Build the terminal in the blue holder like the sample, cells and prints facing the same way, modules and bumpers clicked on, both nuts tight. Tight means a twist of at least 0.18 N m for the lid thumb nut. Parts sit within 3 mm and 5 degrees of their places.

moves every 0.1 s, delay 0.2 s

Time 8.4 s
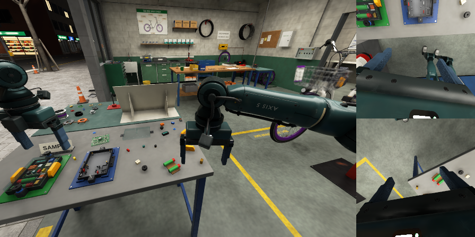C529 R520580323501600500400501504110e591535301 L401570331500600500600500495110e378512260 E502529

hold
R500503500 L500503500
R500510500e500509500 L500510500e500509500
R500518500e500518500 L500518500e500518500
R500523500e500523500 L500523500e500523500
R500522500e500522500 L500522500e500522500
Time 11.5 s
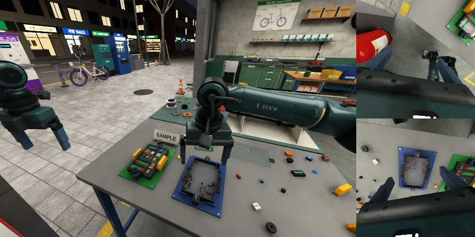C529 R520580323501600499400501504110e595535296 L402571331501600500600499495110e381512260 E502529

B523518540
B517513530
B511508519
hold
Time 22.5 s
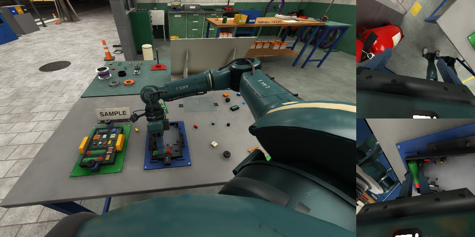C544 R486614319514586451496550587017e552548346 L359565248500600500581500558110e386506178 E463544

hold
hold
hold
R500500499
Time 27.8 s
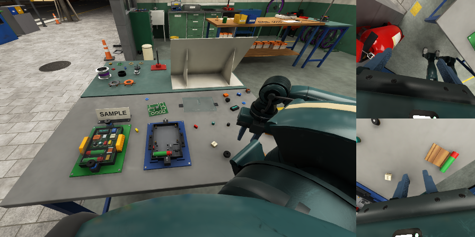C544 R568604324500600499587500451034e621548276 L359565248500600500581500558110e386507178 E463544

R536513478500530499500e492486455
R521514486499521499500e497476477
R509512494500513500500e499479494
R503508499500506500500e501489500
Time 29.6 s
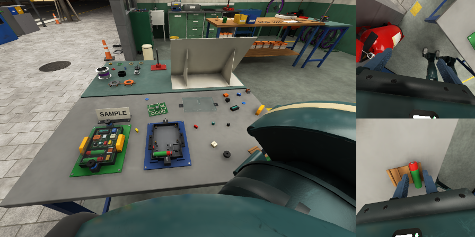C544 R586619313500600498545499411034e620535253 L359565248500600500581500558110e386507178 E463544

hold
R500500500
hold
hold
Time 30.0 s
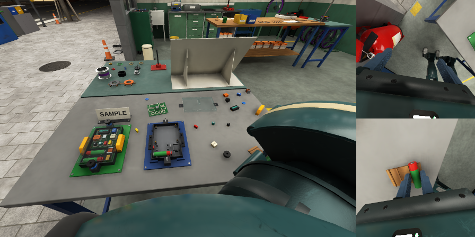C544 R586619313500600499545499411019e620535253 L359565248500600500581500558110e386507178 E463544

hold
R500492500500498500500e499489501
R498484502500494500500e498481505
R488475509500483500500e500482512
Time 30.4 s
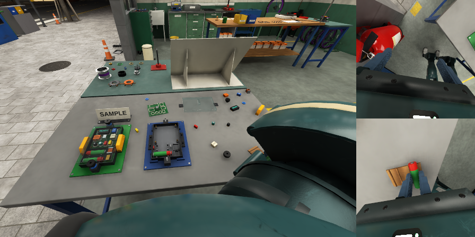C544 R586619313500600499545499411017e620535253 L359565248500600500581500558110e386507178 E463544

R476469517500471500500e502492523
R463474525500463500500e504502542
R452484529500458500500e503510560
R445492530500456500500e498514572
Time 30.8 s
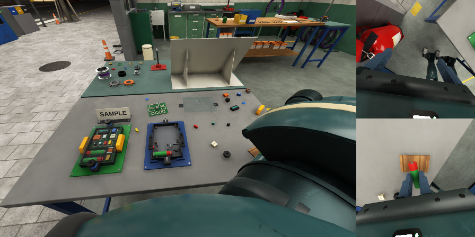C544 R579608318500600499570499429017e620528259 L359565248500600500581500558110e386507178 E463544

R443497527500457500500e490515574
R442499523500456501500e482516572
R440500518500455501500e474518569
R439500514500455501500
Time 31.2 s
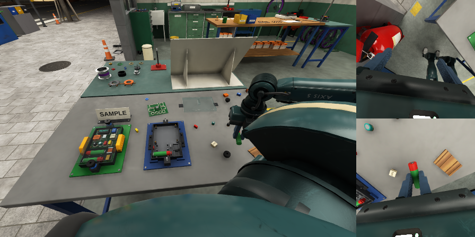C544 R556604330501600499599499486017e619533287 L359565248500600500581500558110e386506178 E463544

R438501509500454500500
R437500504500454500500
R437500499500454501500
R437500494500455501500e445513544
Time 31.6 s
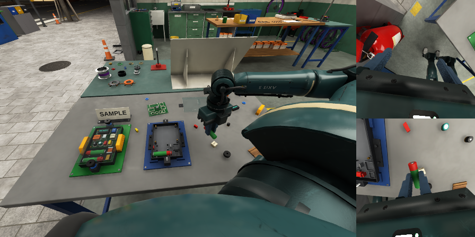C544 R530605336502600499585499552017e605541316 L359565248500600500581500558110e386507178 E463544

R438500490500456501500e440509538
R440500486500459500500e439507532
R445502484499461500500
R456507485499467500500
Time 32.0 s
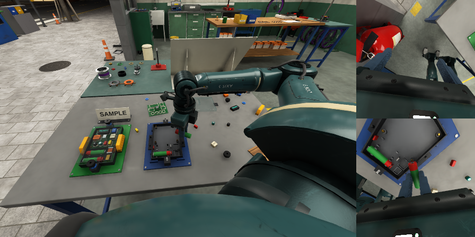C544 R503605333501600499535500594017e581547336 L359565248500600500581500558110e386507178 E463544

R468511488500475501500
R483513493500486501500
R494512497
R500508500500499500500
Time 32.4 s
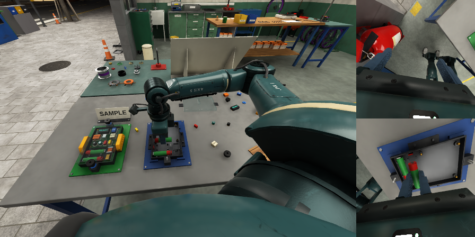C544 R486607327502600500492500600017e560550344 L360564248500600500581500558110e386506178 E463544

R501504500
R500502500
R500502500
hold
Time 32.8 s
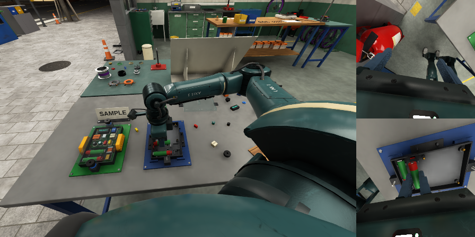C544 R486611327502600500490501599017e559552344 L359564248500600500581500558110e386506178 E463544

hold
hold
R500501501500501504500
R499502501500501507500
R499502500499500507500
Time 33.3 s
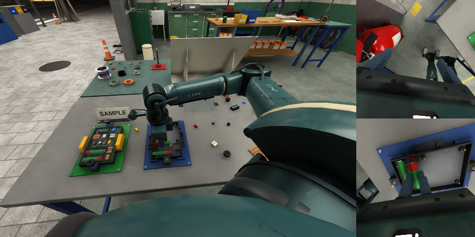C544 R486611327502600500490501599017e559552344 L359564248500600500581500558110e386506178 E463544

R499502500499500505500
R500503501
R500503500
R500504500
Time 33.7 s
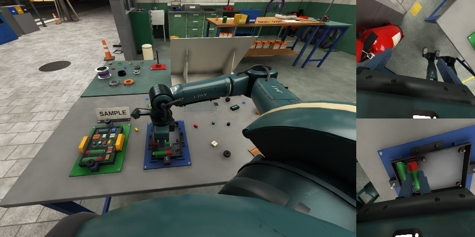C544 R485612327493600499491501600017e564553343 L359564248500600500581500558110e386506178 E463544

R500504500
R501503500
R502502500
R502502500501500495500
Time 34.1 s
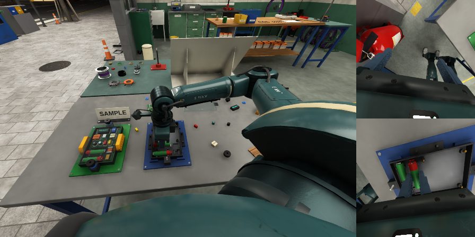C544 R485614327492600499491501600017e564553343 L359564248500600500581500558110e386506178 E463544

R501502500501500491500
R500501500501500492500
hold
hold
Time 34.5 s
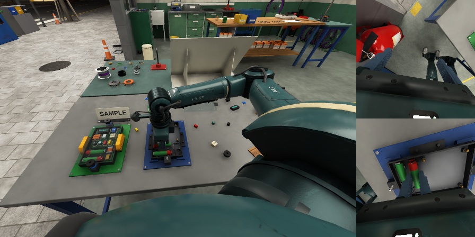C544 R486614327499600500491500600017e561554343 L359564248500600500581500558110e386506178 E463544

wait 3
R501500500
hold
hold
R501504500
R501507500
